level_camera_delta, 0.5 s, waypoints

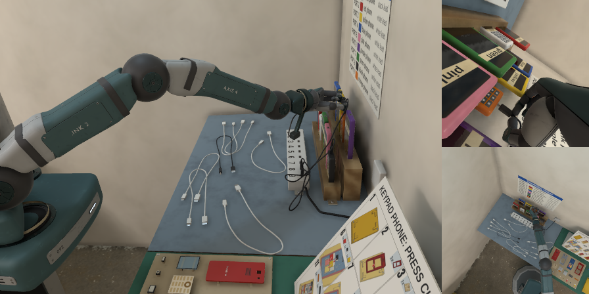R 324 393 948, 97 17 -16, 16 -3 99, 1, tips 18 33 106, 19 53 108, 7 43 74. Base. Camera 606, -5 46 89, 99 11 0

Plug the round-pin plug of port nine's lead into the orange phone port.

R497509498500500500499t502519490i504484488m500500498 B500500500
